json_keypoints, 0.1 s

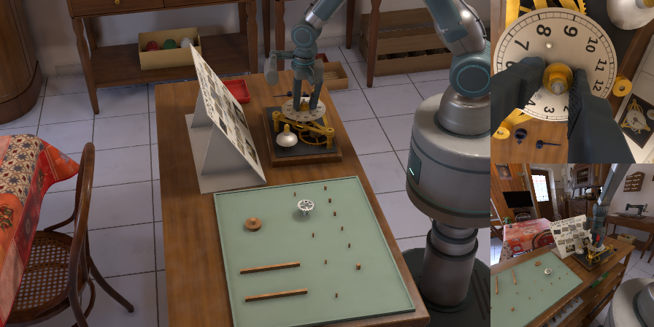R 499 -128 119, 8 1 -100, 99 12 9, 31. Base. Camera 554 1607 1242, 5 -79 -61, -100 -3 -5
{"arm": {"points": [489.2, -129.8, 238.5, 474.2, -131.2, 116.8, 524.5, -125.4, 121.1]}, "base": [0.0, 0.0, 0.000]}

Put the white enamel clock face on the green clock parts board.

{"arm": {"points": [490.6, -129.7, 260.1, 490.4, -129.3, 139.7, 510.5, -126.9, 141.4]}, "base": [0.0, 0.1, 0.000]}
